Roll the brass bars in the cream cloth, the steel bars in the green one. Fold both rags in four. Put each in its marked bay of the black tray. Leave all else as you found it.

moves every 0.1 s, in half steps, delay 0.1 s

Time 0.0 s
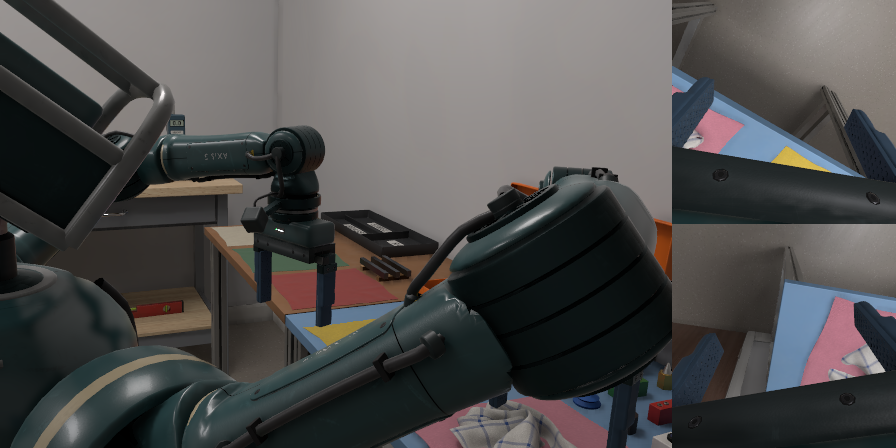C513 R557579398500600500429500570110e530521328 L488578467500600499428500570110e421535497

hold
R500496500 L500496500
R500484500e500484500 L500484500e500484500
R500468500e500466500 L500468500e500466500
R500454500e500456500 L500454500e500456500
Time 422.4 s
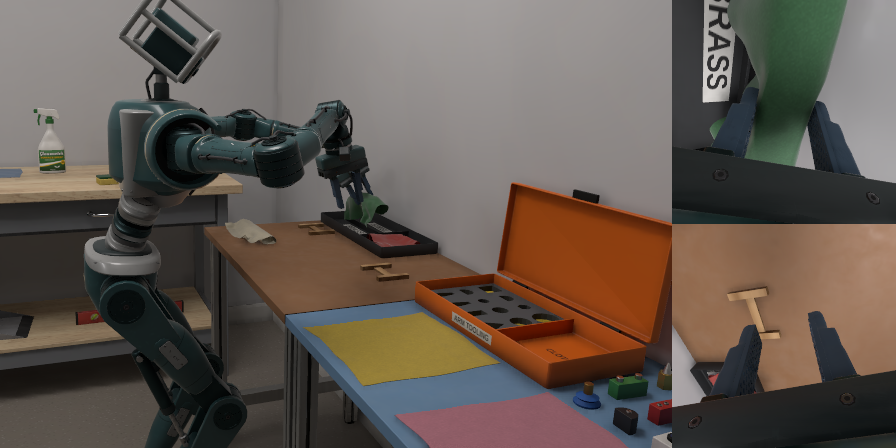C513 R511576645524597510411526462041e474541570 L527603798548586520579448534042e427543786

L527496523503500494500
L527498521503500492500
L527496523503500492500
L527494523503500492500
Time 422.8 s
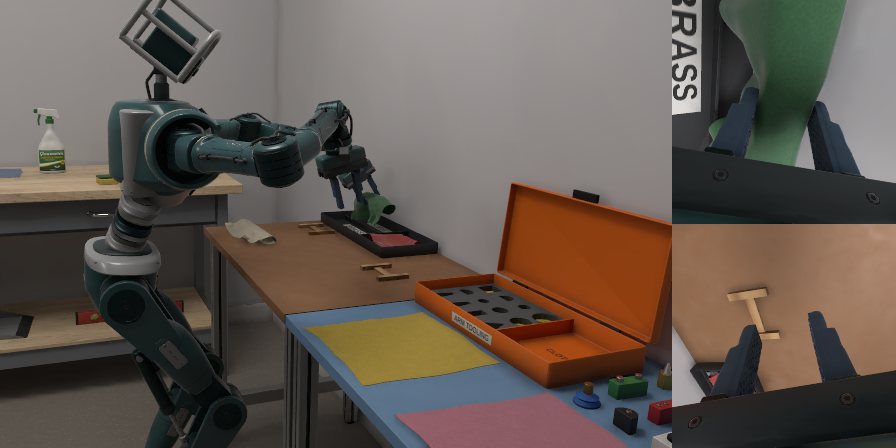C513 R512576645524597510411526462041e474541570 L533603803552583521576444533042e432546782

L525496520503500494500
L516496513503500496500
hold
hold
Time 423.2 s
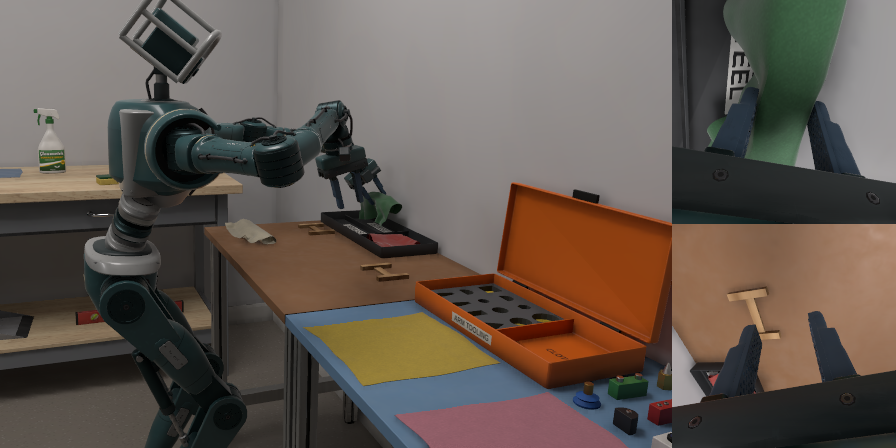C513 R512576645524597510411526462041e474541570 L537603807554581523575441532042e435549777

hold
hold
hold
hold
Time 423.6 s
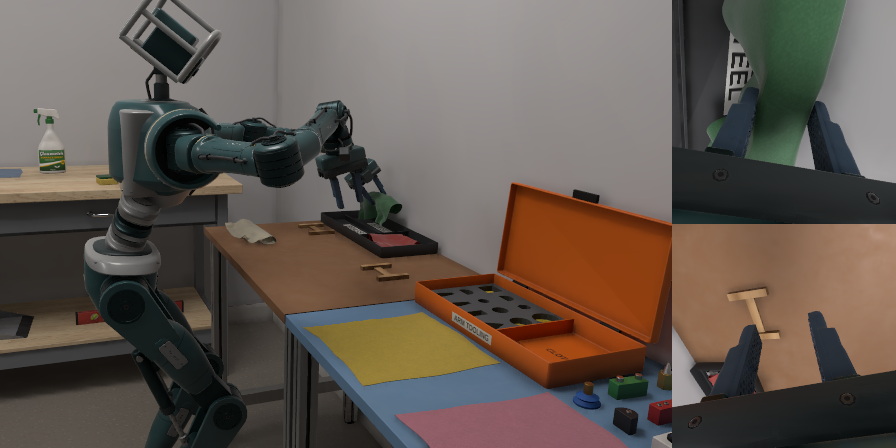C513 R512576645524597510411526462041e474541570 L537603807554581523574441532042e435549777

L500494500
hold
hold
hold
L500504498
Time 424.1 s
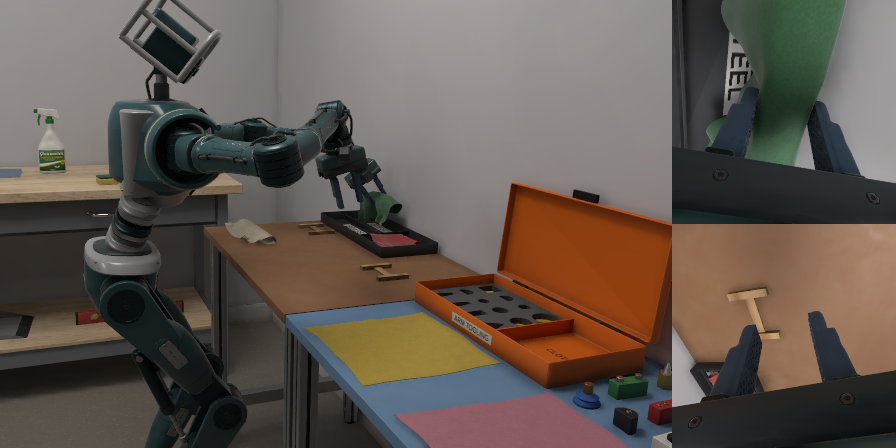C513 R512576645524597510411526462041e474541570 L537603807554581523574441532042e435548777

L502512498
L504516501500500498500
L504514501
L502516500502500498500
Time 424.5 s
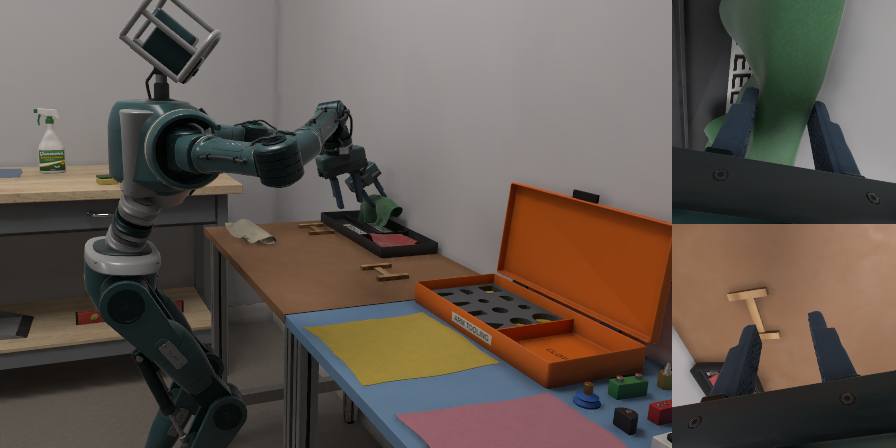C513 R512576645524597510411526462041e474541570 L538606807554581523574441532042e436550776

L502516498
L502514498
L502512498500500498500
L500512500
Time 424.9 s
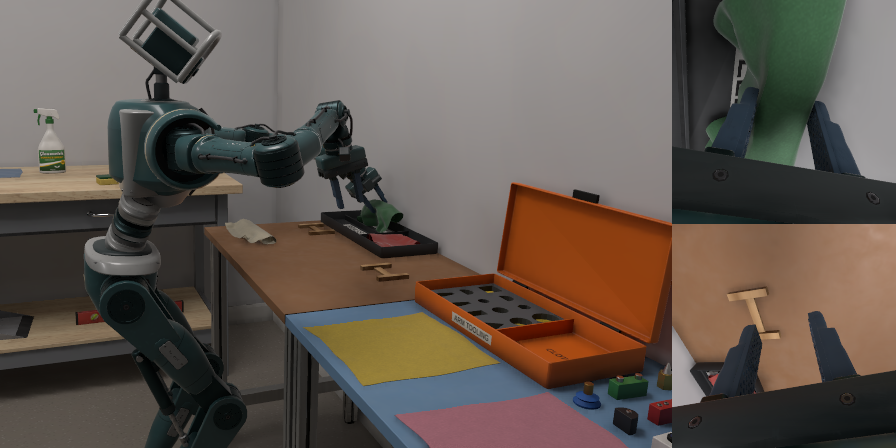C513 R512576645524597510411526462041e474541570 L538611807555580523574440531042e437553774

L498508500
L498506500
L498508500
L498508500500500500500
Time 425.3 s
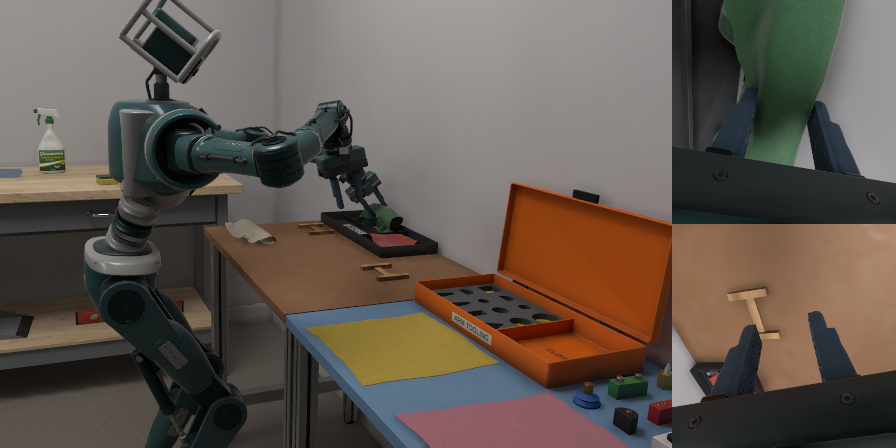C513 R512576645524597510411526462041e474541570 L538614807555580523574440531042e437556773

L498508500
L498508500
L498508498500500500500
L500506498
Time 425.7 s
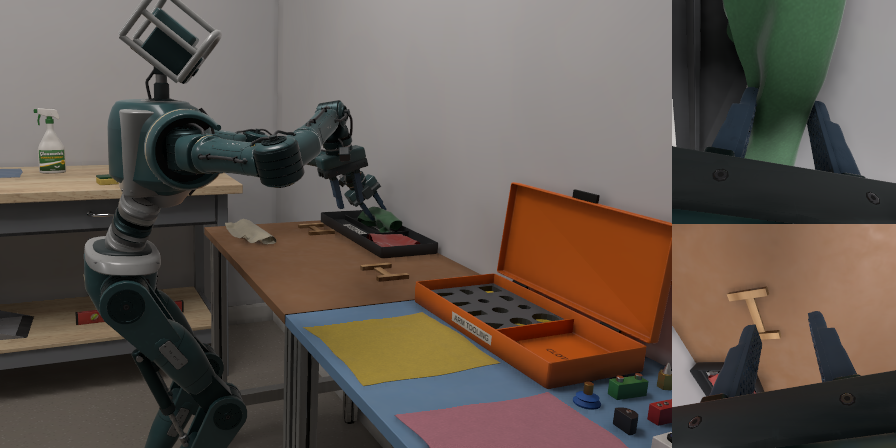C513 R512576645524597510411526462041e474541570 L538617807555580523574440532042e437557773

L500506498500500502500
L498502500
hold
hold
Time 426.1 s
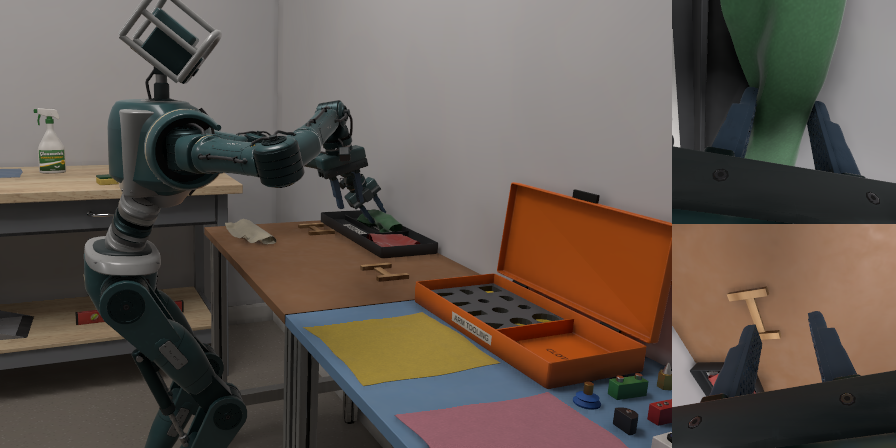C513 R512576645524597510411526462041e474541570 L538619806554581523575442532042e438558771

hold
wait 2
L500496500
L500498500
L500502500
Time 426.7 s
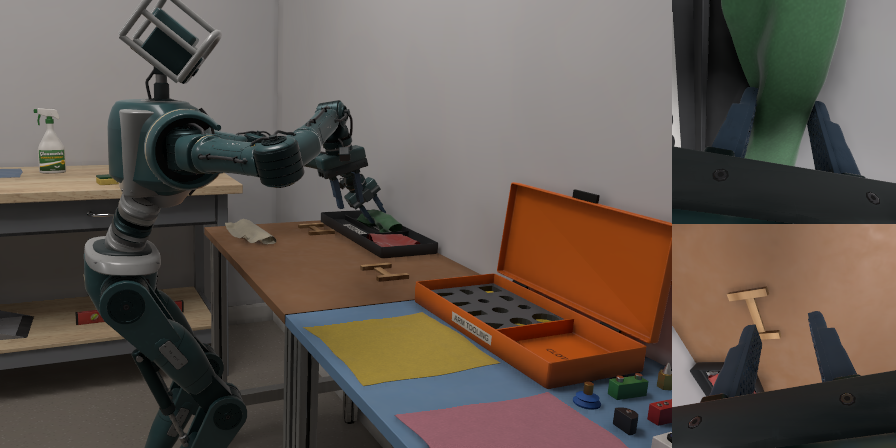C513 R512576645524597510411526462041e474541570 L537619806554581523575442532042e438558771

L500502498
L500500498
L500500500
L500500502
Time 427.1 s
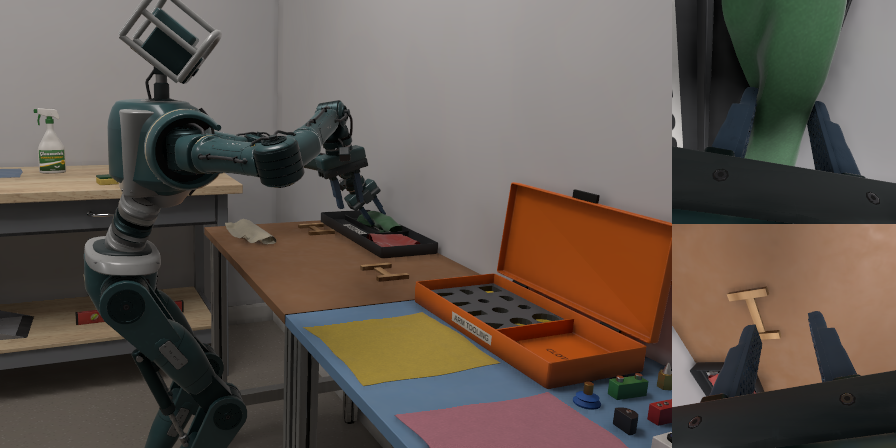C513 R512576645524597510411526462041e474541570 L537621806554581523575442532042e439559770

L502500500
L502500500
L500500500
L500500500
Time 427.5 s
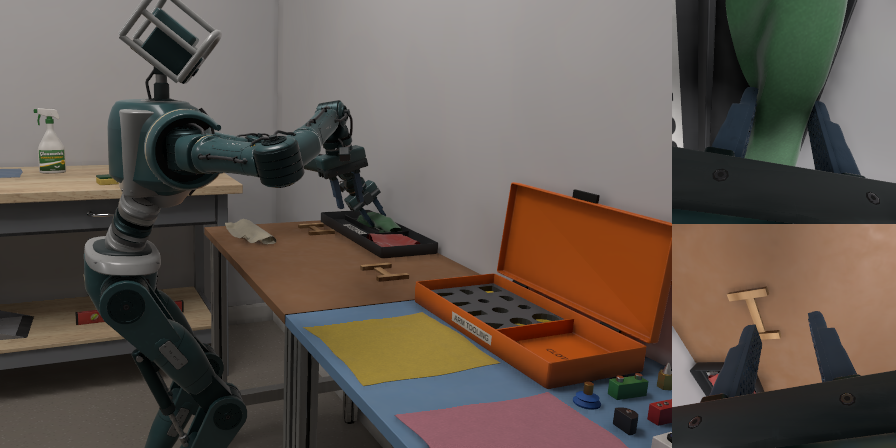C513 R512576645524597510411526462041e474541570 L538622806554581523575442532042e439560768

L500502500
L500502500
L500502500
L500504500
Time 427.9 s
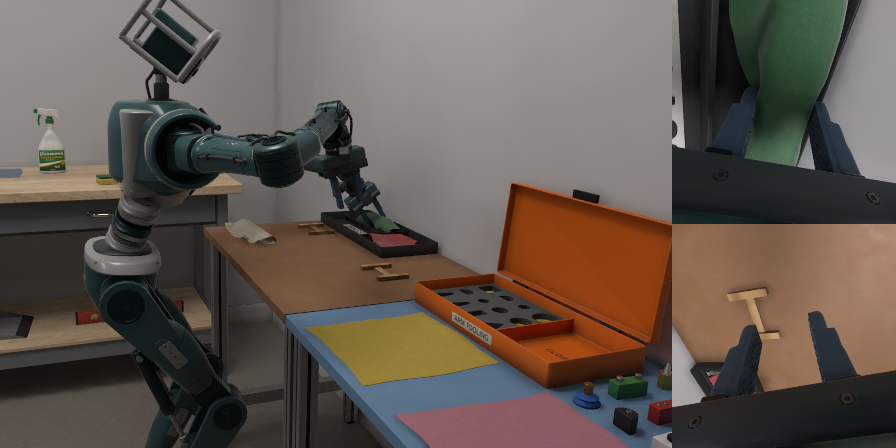C513 R511576645524597510411526462041e474541570 L537622806554581523575442532042e440560768

L500504498
L500496498
hold
hold
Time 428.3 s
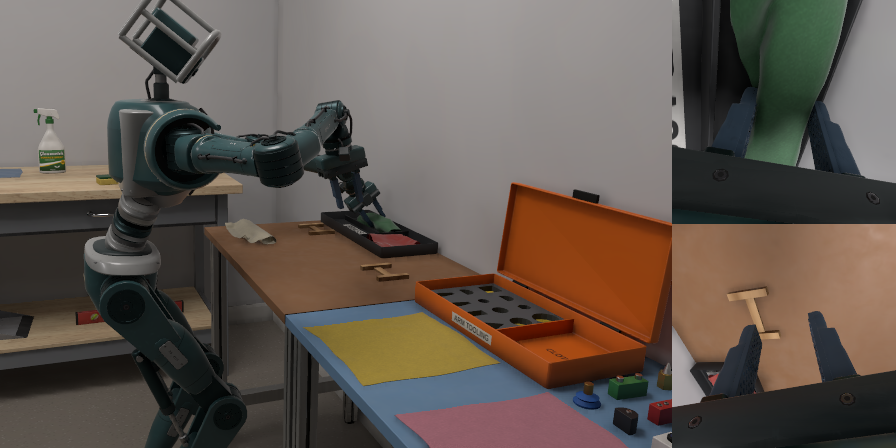C513 R511576645524597510411526462041e474541570 L537623806554581523575442532042e439560768

hold
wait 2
L500498500500500500506
hold
L502500498500500500510
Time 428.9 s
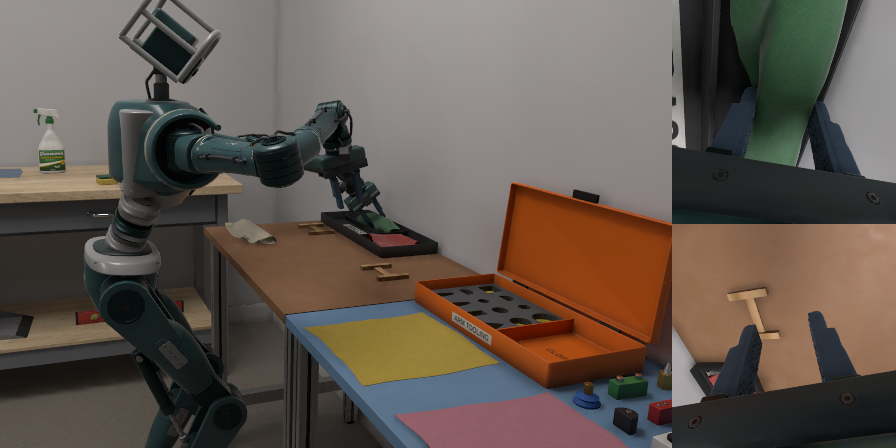C513 R511576645524597510411526462041e474541570 L537623806554581523575442532042e440560768

hold
hold
hold
hold
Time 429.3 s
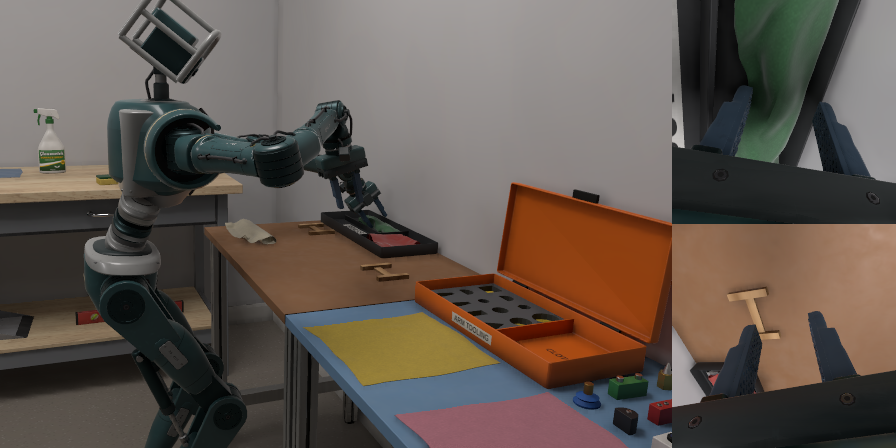C513 R511576645524597510411526462041e474541570 L538622806554581523575442532052e440560766

hold
hold
L500500502500500500493
hold
hold
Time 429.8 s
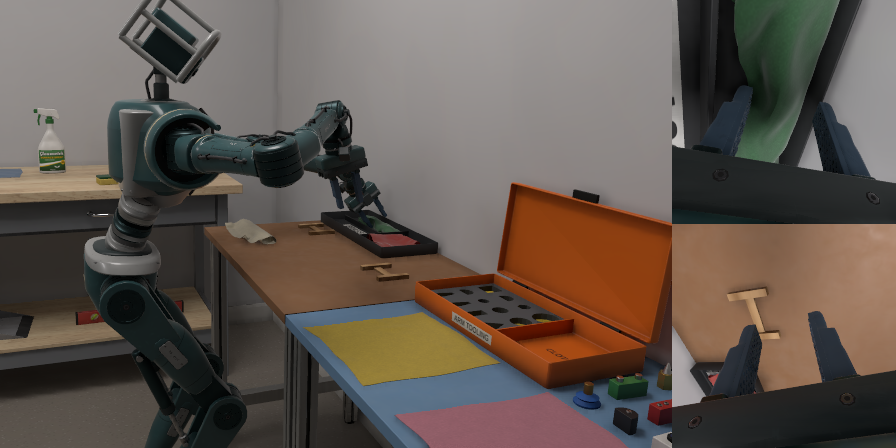C513 R511576645524597510411526462041e474541570 L537623806554581523575442532045e440560766

hold
hold
L500500498500500500503
hold
L500500500500500498507
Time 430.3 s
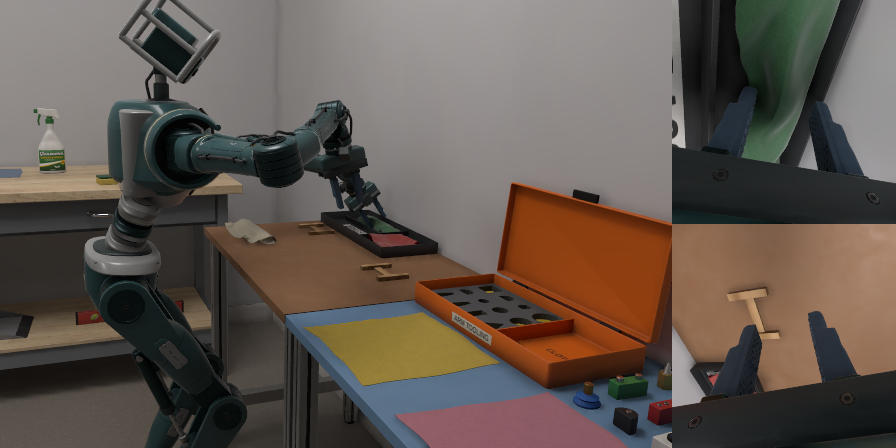C513 R511576645524597510411526462041e474541570 L537623806554581523575442532045e440560767

hold
L500500502
hold
hold
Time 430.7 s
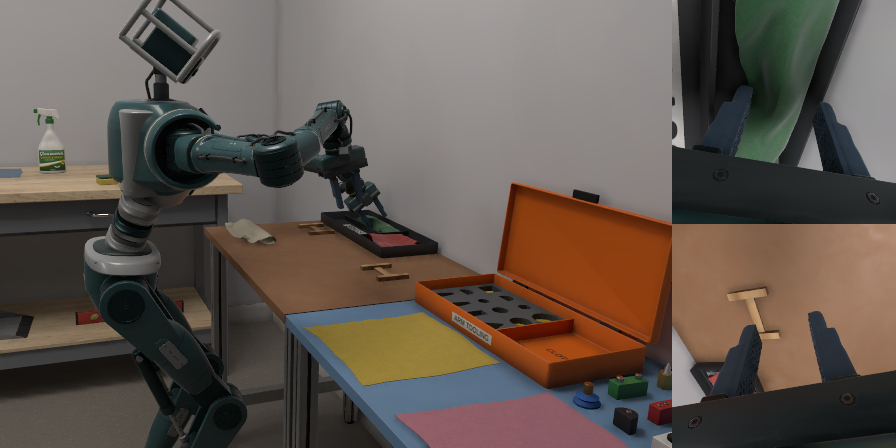C513 R511576645524597510411526462041e474541570 L537623806554581523574441532052e439560768

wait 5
L500502500
hold
hold
L500494500500500502500
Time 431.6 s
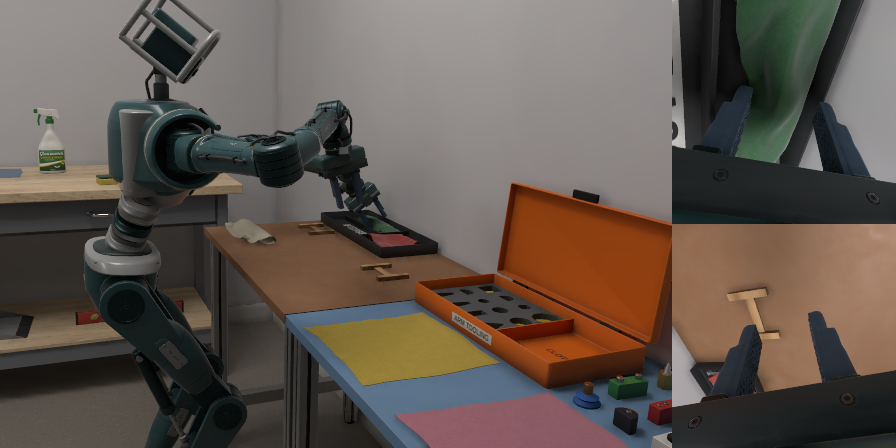C513 R511576645524597510411526462041e474541570 L537623806554581523574441532052e440560768

L498490500
L498488500
L496490501
L496488499500500502500
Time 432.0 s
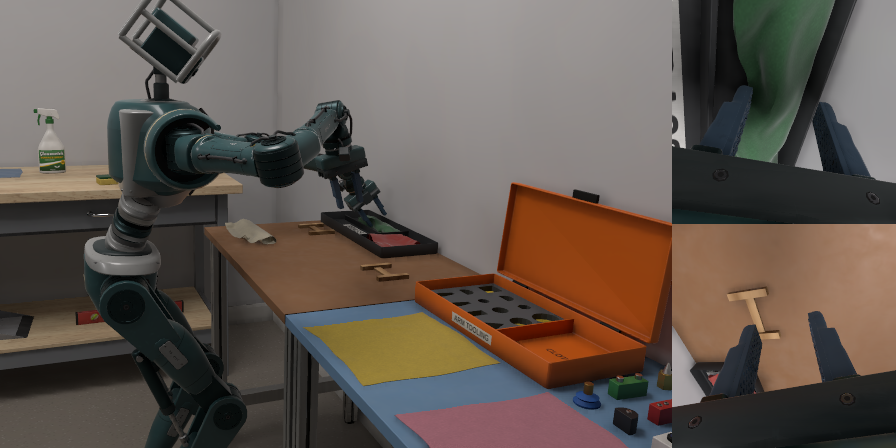C513 R511575645524597510411526462041e474541570 L537621806553581523575442532052e438559771

L496488499
L494486497
L492484497500500502503
L492480497
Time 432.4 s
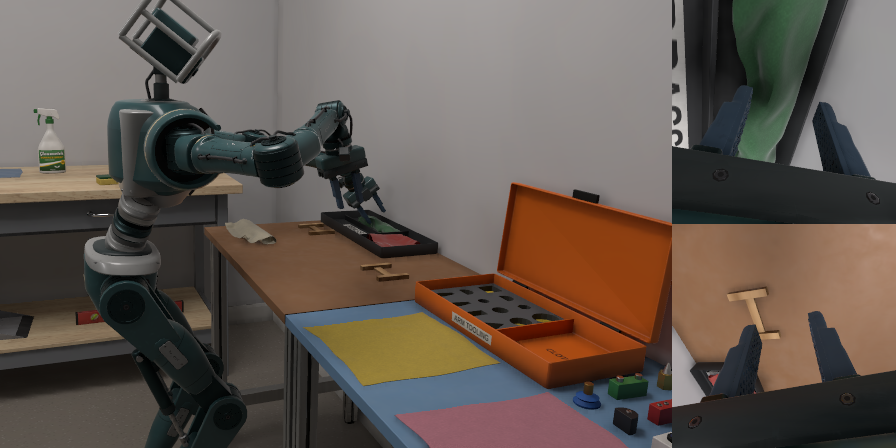C513 R511575645524597510411526462041e474541570 L536618806552582523576443532055e436556774

L490478496
L488478496
L487478496498500502500
L487476494
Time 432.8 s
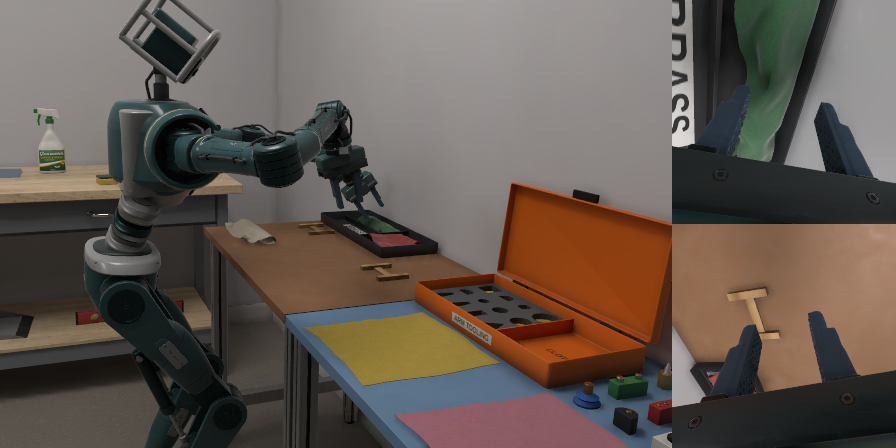C513 R511575645524597510411526462041e474541570 L533613805552583522576444532055e432553780

L489478494
L492486497
hold
hold
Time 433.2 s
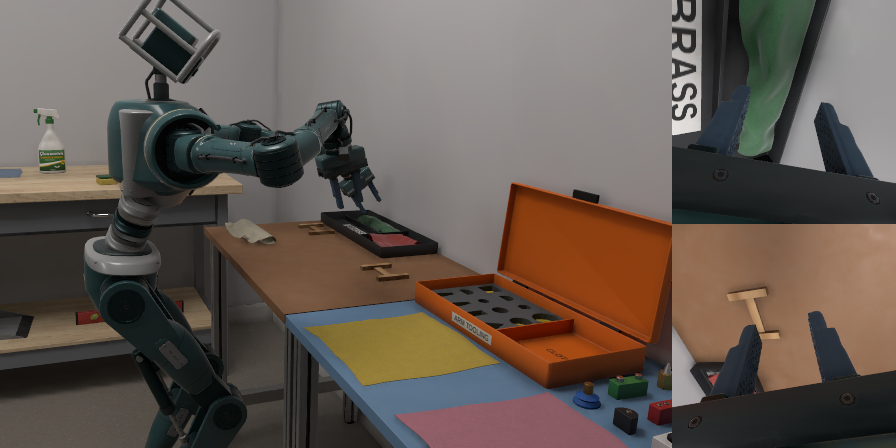C513 R511576645524597510411526462041e474541570 L531609804551583522576444533055e430551783

hold
L471490491499500506503
L442478482496500510505e454468547
L430472481496500512500e448466548
L431476479496500512500e450470543
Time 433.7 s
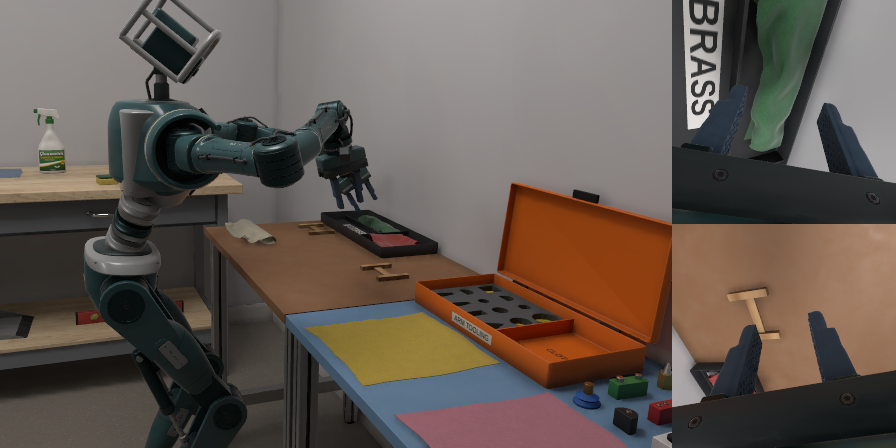C513 R511575645524597510411526462041e474541570 L523606801548585521579448533060e422546790

L433476479494500511500e452474535
L431476479494500511505e452474531
L429482478496502512500
L429488478496500512500
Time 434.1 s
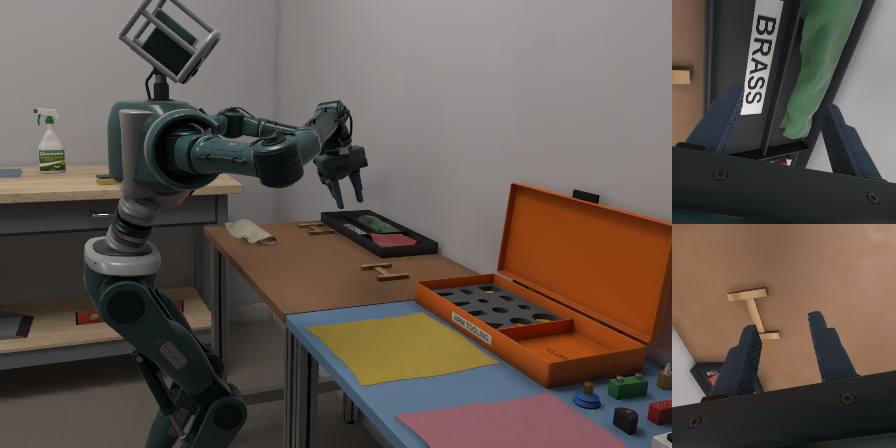C513 R511575645524597510411526462041e474541570 L508601796541590518583455535065e411540798

L431490479494498513500
L431492479492498515500
L427496478492500515500
L425502478493500515503
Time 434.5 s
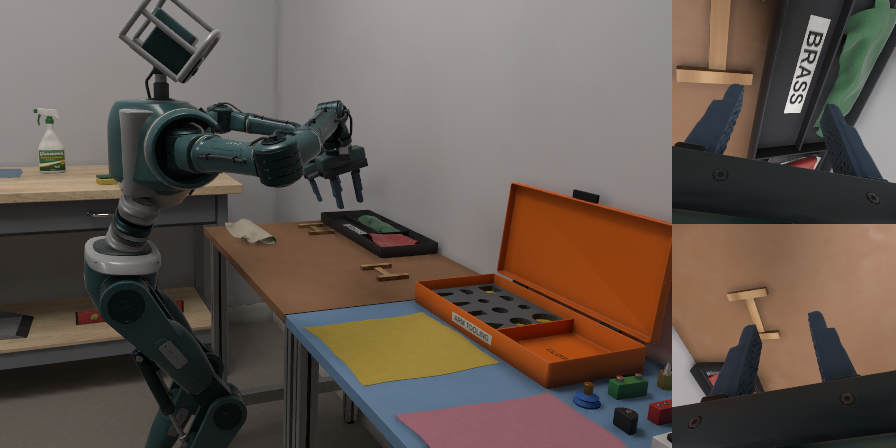C513 R511576645524597510411526462041e474541570 L493599791532594514586465537065e402539802

L427504476493498515500
L427504476493498517500e462492512
L427504478493498515500e462490510
L427506478493498515500
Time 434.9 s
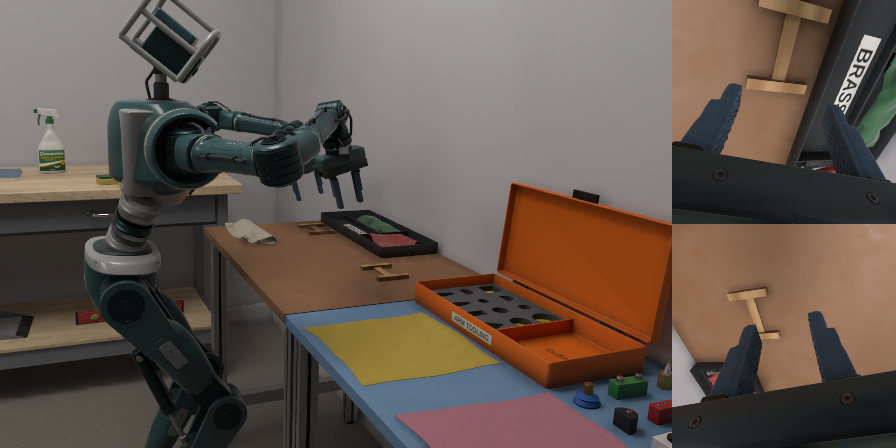C513 R511575645524597510411526462041e474541570 L476599786521597509589477539068e393538805

L427510476493498515500
L429512476493498515500
L429518476493498515500
L433520479494498511500
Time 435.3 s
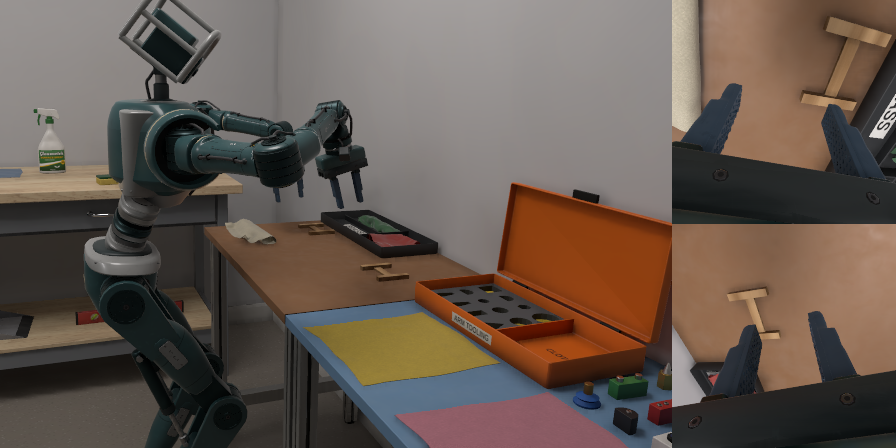C513 R511575645524597510411526462041e474541570 L460602780511599505590488542068e385539806

L433524479494498511500
L435528479496498512500
L435530477496498510500
L440528480497500508500e467506501
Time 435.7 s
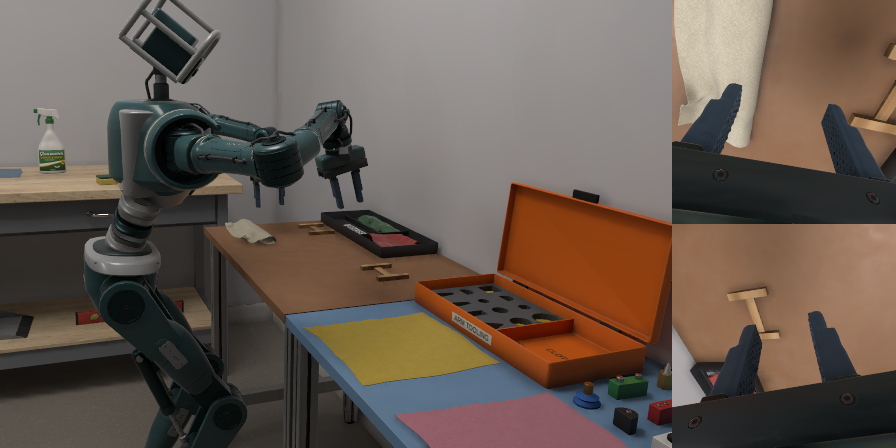C513 R511575645524597510411526462041e474541570 L445607775502600502590497543068e376542807

L463518488497500506500e480500501
hold
hold
hold
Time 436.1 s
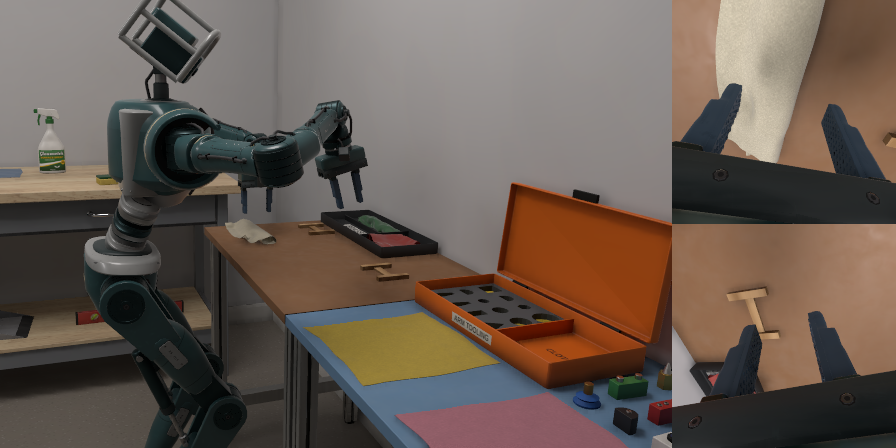C513 R511576645524597510411526462041e474541570 L438610773500600500590500544068e374542807

L500502500
L500506500
L502510500
L502510500
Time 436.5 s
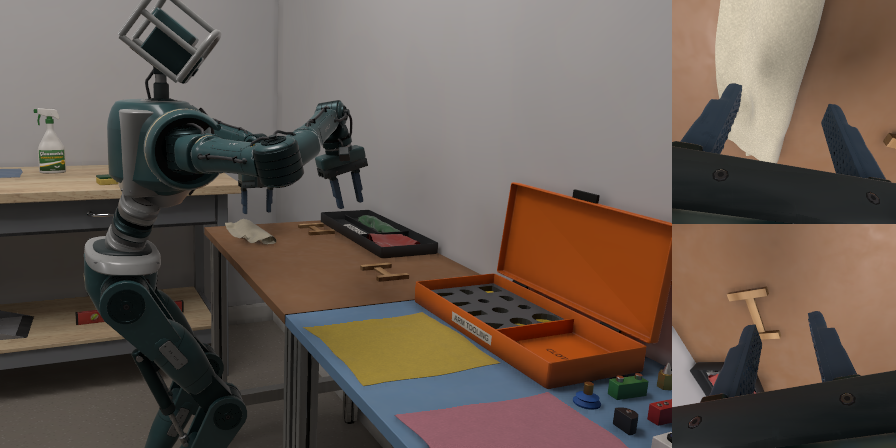C513 R511576645524597510411526462041e474541570 L439611773499600500590501544068e374542807

L500512500
L500512498
L502510498
L502510500
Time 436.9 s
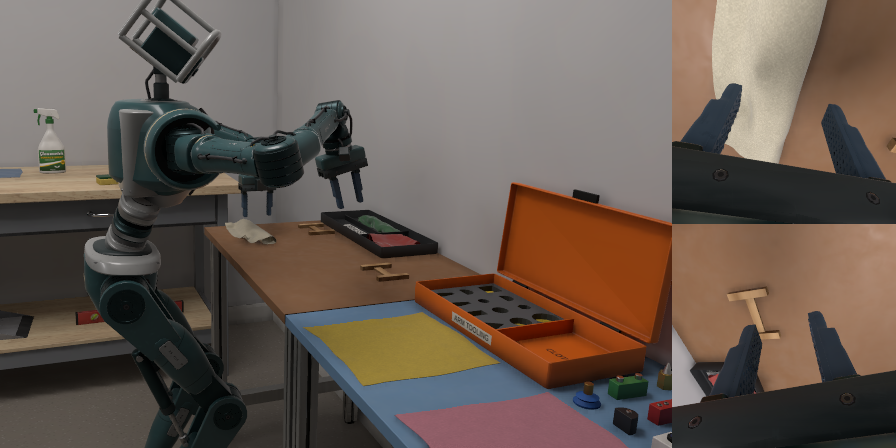C513 R511575645524597510411526462041e474541570 L439614773499600500590501544068e375543807

L500512500500500500495
L500512500
L500510500
L502510500
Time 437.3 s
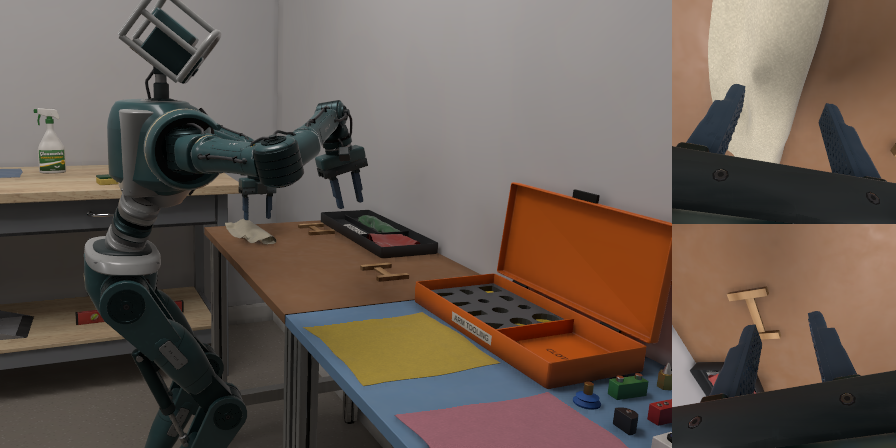C513 R511575645524597510411526462041e474541570 L439616773499600500590501544063e376544807

L502512500
L500512500
L500512500
L500510500500500498500
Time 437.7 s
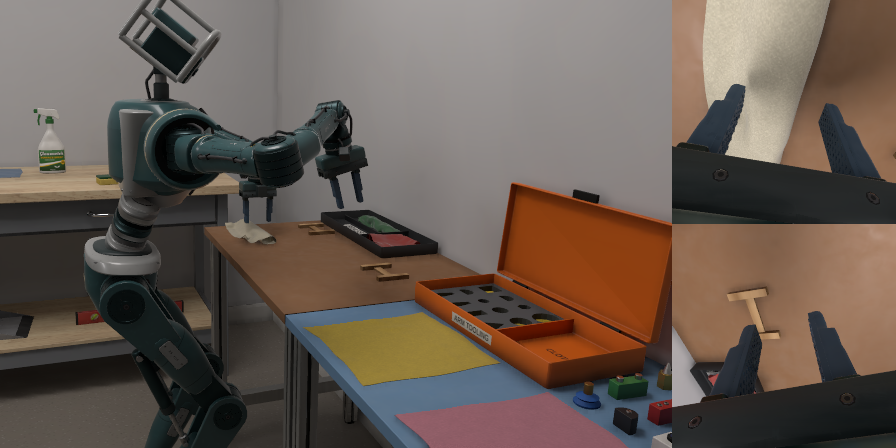C513 R511576645524597510411526462041e474541570 L439619773499600500590501544063e376544807

L500510500
L500512500
L500512500
L500510498
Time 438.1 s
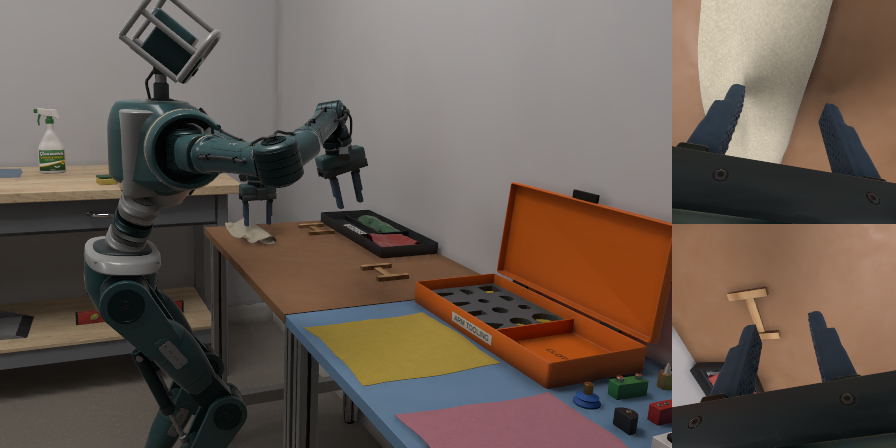C513 R511575645524597510411526462041e474541570 L439621773500600500590500544063e377545807

L502510498
L502512500
L500512502
L500510500
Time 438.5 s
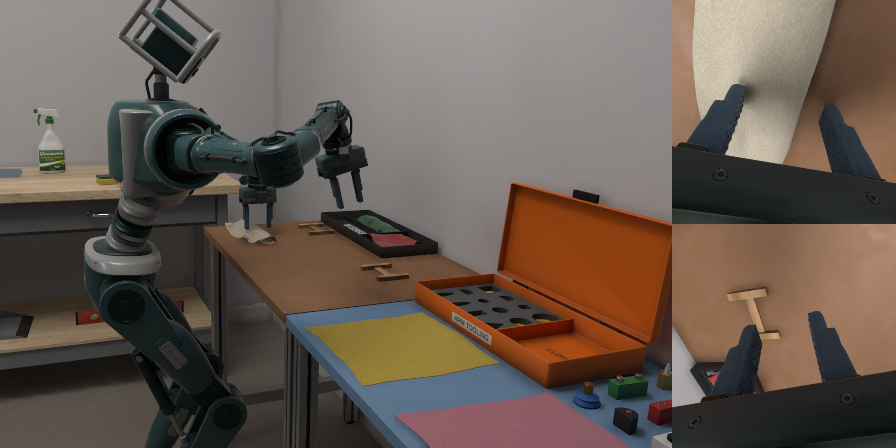C513 R511576645524597510411526462041e474541570 L439624773500600500590500544063e377546807

L500510500
L500512500
L500512500
L500510500
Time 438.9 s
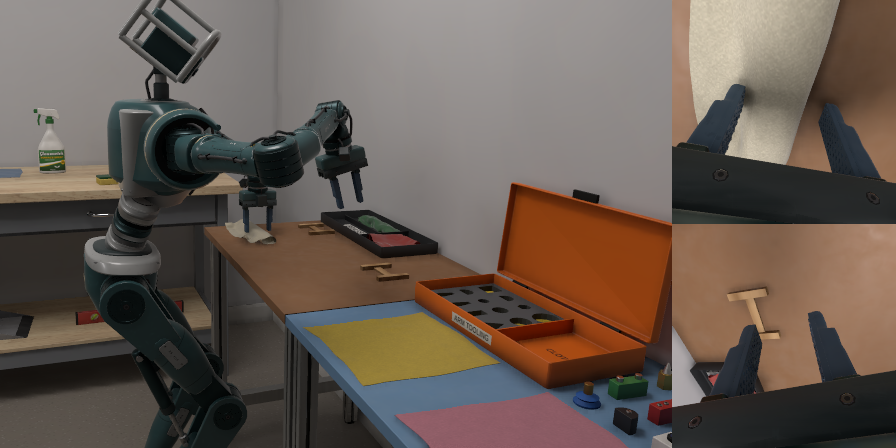C513 R511576645524597510411526462041e474541570 L439626773500600500590500544063e378547807

L500508500
hold
hold
hold
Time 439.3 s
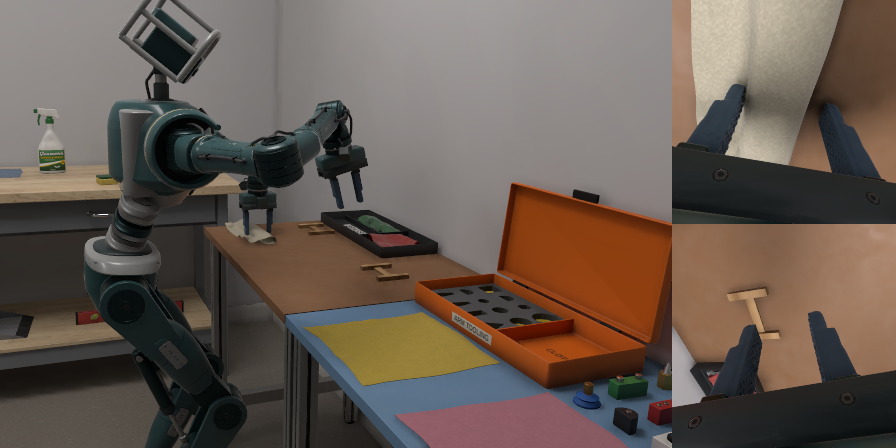C513 R511576645524597510411526462041e474541570 L439628773500600500590500544063e378547807

L500500500500500500493
hold
hold
hold
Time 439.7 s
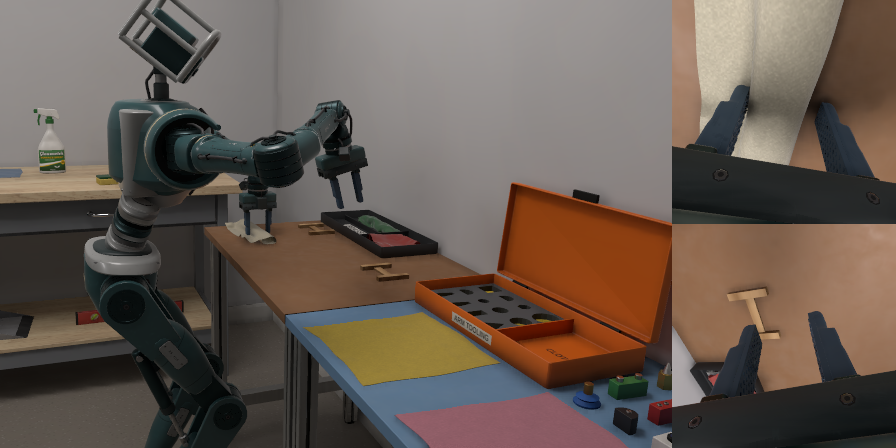C513 R511575645524597510411526462041e474541570 L439628773500600500590500544056e378547807

L500500500500500500494
hold
L500500500500500500494
hold
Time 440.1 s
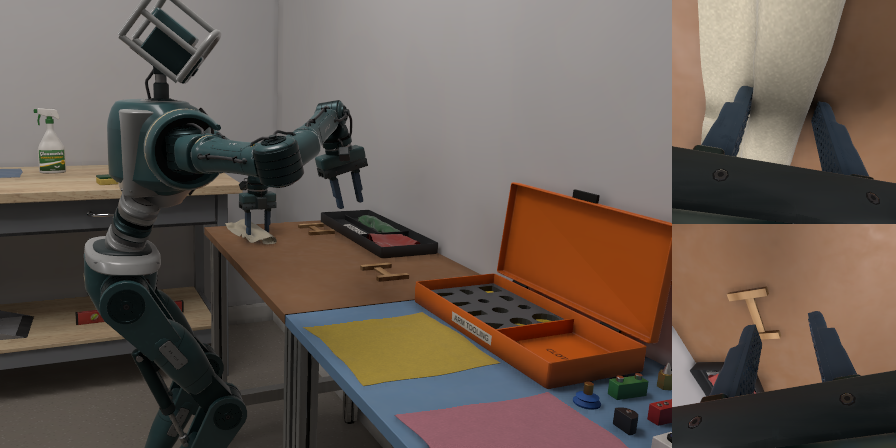C513 R511575645524597510411526462041e474541570 L439628773500600500590500544044e378547807

L502500500500500500494
hold
hold
L500500500500500500492
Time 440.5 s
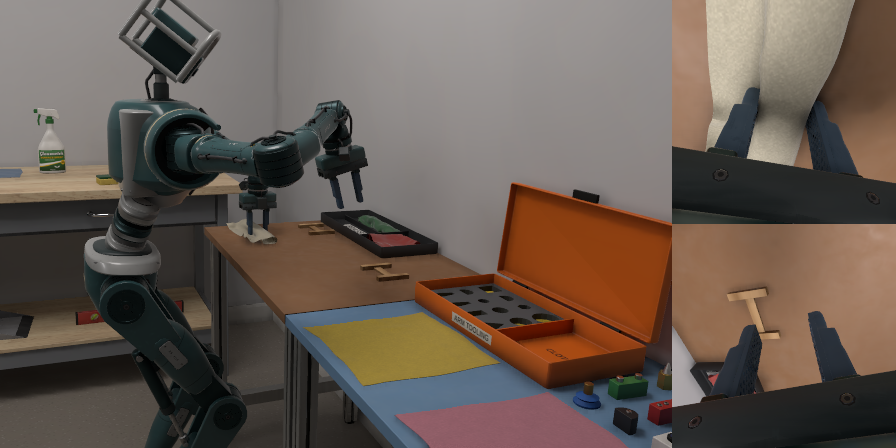C513 R511575645524597510411526462041e474541570 L439628773500600500590500544039e378547807

hold
L500498500500500500490
L500498500500500500490
L502498500502500498490
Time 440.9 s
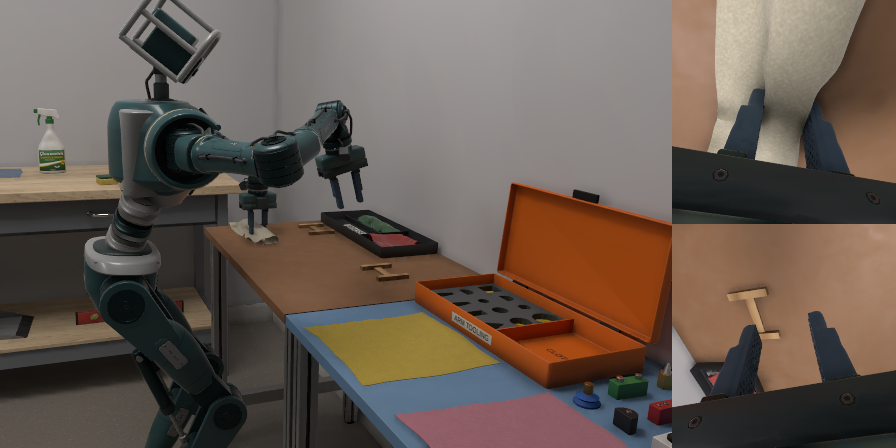C513 R511576645524597510411526462041e474541570 L439628773499600500590501544031e378547807

L500498500502500498490
L500498500500500500490
hold
hold
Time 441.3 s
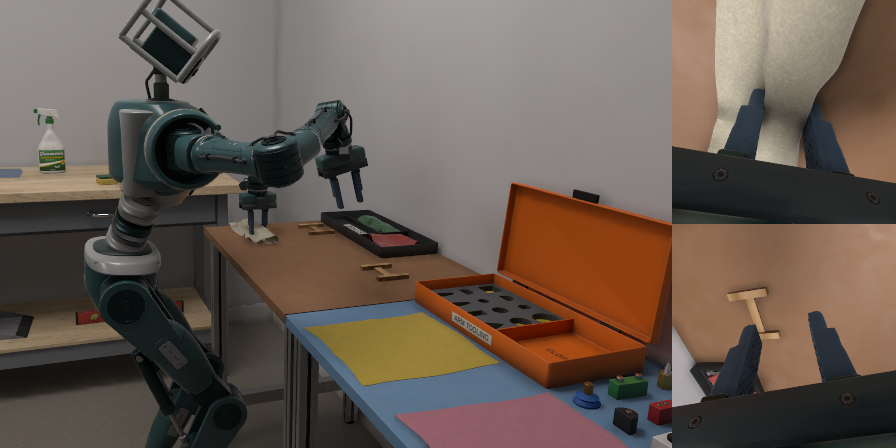C513 R511575645524597510411526462041e474541570 L439628773500600500590500544031e378547807

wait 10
L500494500
L500490500
L500488500
L500488500
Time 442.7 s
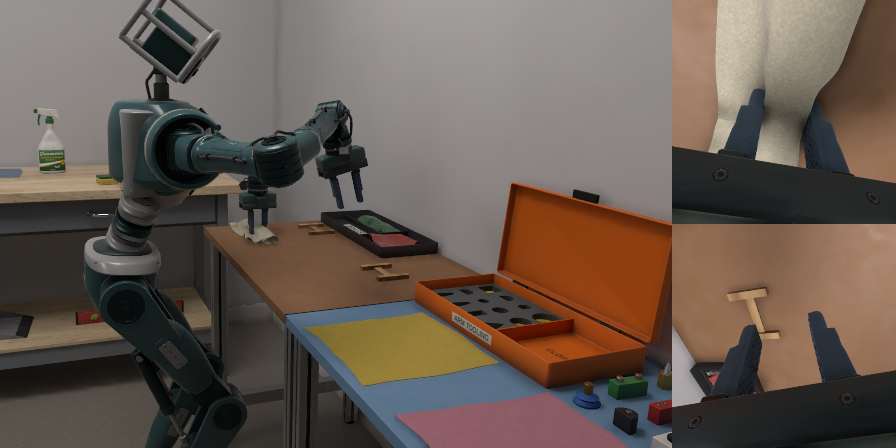C513 R511576645524597510411526462041e474541570 L439627773500600500590500544030e378547807

L500488500
L502488500
L502482500500500498500
L500482500
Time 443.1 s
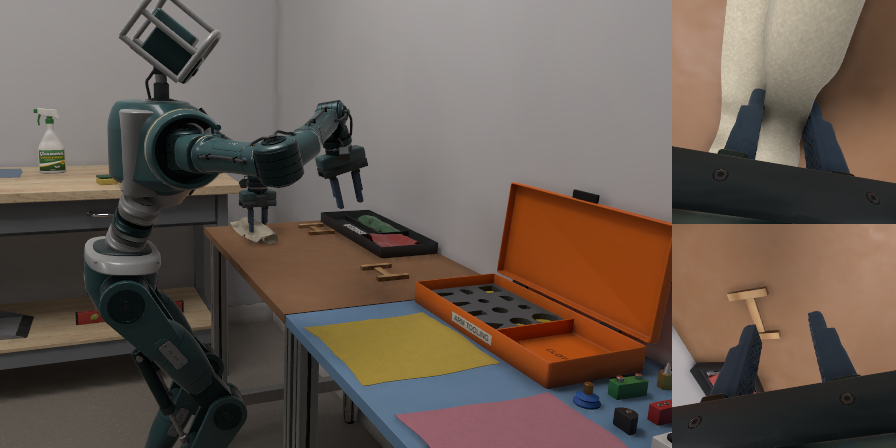C513 R511575645524597510411526462041e474541570 L439625773500600500590500544030e377546807

L500486500
L500490498
L500492498
hold
